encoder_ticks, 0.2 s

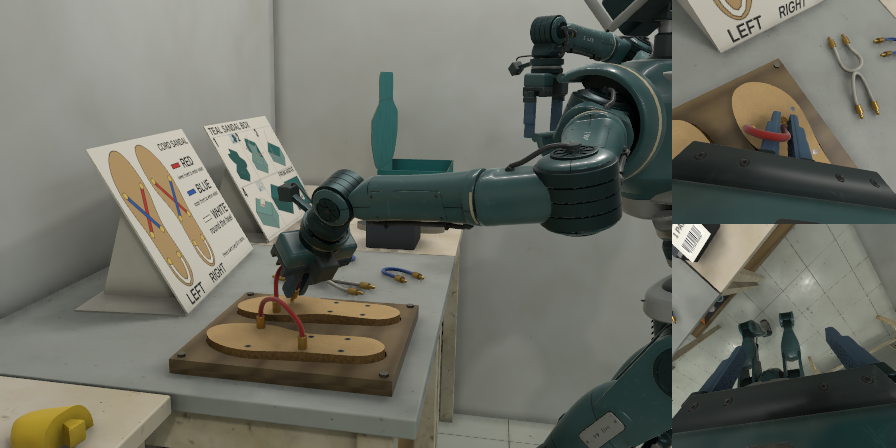R joints 121 48 -89 125 -59 97 -101, 314 -159 260, 0 0 -100, 0 -100 0, 110. L joints 111 115 -118 105 -80 48 148, 366 539 58, 62 -18 -77, -26 -96 1, 11. Torso joints 348. Base. Camera -350 1223 375, 66 -72 -21, -74 -68 0
3427,2594,1032,3465,1377,3157,896,110,3307,3358,710,3241,1135,2596,3737,11,348,0,0,2048

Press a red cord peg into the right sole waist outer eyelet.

3428,2595,1032,3465,1377,3157,896,110,3287,3332,756,3233,1141,2677,3763,0,348,0,0,2048
